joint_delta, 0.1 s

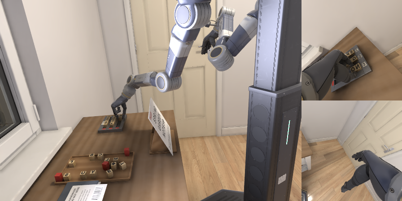R joints -66 50 71 128 -37 -97 -36, 422 -166 335, 0 0 -100, 100 0 0, 96, tips 15 -12 123, 21 106 124, 4 106 125, -13 107 122, -28 104 102. L joints 15 32 -8 45 -31 -57 66, 577 390 35, -1 0 -100, -48 -88 0, 8, tips 15 -30 124, 16 -61 125, 7 -45 63, -10 -42 56, -22 -42 51. Torso joints 688. Base. Camera -587 724 550, 85 -40 -34, -46 -88 -10

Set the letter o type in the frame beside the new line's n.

R500500499500499500500500 L500500500497499503502504t500503500i499497500m500500500r500500500l500500500 B500500500
